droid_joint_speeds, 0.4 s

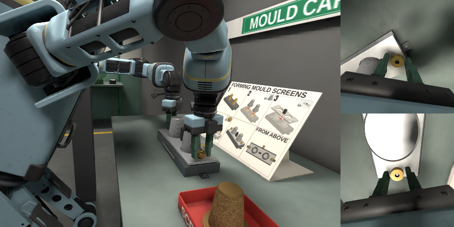R joints -38 137 47 113 99 -61 140, 465 -246 65, 0 0 -100, 99 16 0, 39. L joints 114 22 -96 101 86 -84 -143, 468 55 65, 0 0 -100, 68 73 0, 39. Torso joints 412. Base. Camera 187 -752 318, 31 92 -23, 95 -31 4

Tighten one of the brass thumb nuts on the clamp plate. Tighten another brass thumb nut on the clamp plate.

[-0.05, -0.03, 0.07, -0.01, -0.03, -0.04, -1.81, 0.65, -0.03, 0.00, 0.04, 0.00, -0.04, -0.04, 1.83, 0.65, -0.001, 0.000, 0.000, 0.000]
